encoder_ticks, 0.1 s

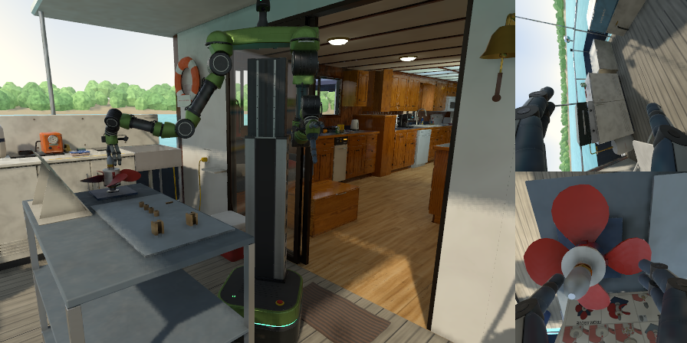R joints 61 24 81 -35 -86 -120, 293 -742 185, 0 0 -100, 57 82 0, 106, tips 0 -63 146, 12 60 147, -12 61 147. L joints 13 -14 140 0 -98 0, 495 312 332, 91 20 -37, -36 -8 -93, 126, tips 0 75 145, 12 -74 147, -12 -74 147. Torso joints 798. Base. Camera 1697 360 456, -96 -22 -20, -23 97 0
2746,2324,2970,1646,1069,681,106,0,-63,146,12,60,147,-12,61,147,2190,1885,3645,2047,938,2047,126,0,75,145,12,-74,147,-12,-74,147,798,0,0,2048

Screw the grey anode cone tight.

2761,2317,2984,1685,1126,588,87,0,-51,146,12,49,147,-12,50,147,2191,1885,3645,2047,937,2047,126,0,75,145,12,-74,147,-12,-74,147,798,0,0,2048
